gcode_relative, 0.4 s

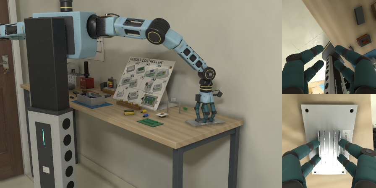R 225 -696 22, 0 1 -100, -63 -78 0, 35, tips 19 -25 130, 19 26 131, -19 26 131, -19 -26 131. L 301 376 182, 0 0 -100, 58 -82 0, 21, tips 18 19 131, 19 -19 131, -19 -19 131, -19 19 131. Base. Camera -1197 -1167 461, 84 49 -21, 50 -86 -1

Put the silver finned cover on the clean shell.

T1 G91 G1 X-0.2 Y-0.3 Z13.6 A0.0 B0.0 C0.0 S20.5
T2 G91 G1 X0.3 Y-0.1 Z-0.1 A0.0 B0.0 C0.0 S21.4
